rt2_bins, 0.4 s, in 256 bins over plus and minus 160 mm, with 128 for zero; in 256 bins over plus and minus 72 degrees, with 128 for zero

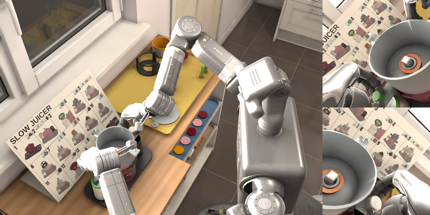R 466 -118 953, 2 -1 -100, 92 -38 3, 20, tips 15 30 124, 23 66 125, 6 65 125, -10 43 56, -22 42 51. L 547 67 953, 1 -1 -100, -71 71 -1, 11, tips 15 -33 123, 24 -58 125, 5 -60 125, -10 -42 56, -22 -42 51. Base. Camera 261 667 1957, 8 -67 -74, -99 -13 0

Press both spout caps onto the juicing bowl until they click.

0 127 128 132 128 128 128 241 129 131 126 128 127 128 128 126 127 128 128 128 128 128 128 128 128 131 128 128 128 255 128 128 128 128 128 128 128 128 128 128 128 128 128 128 128 128 128 128
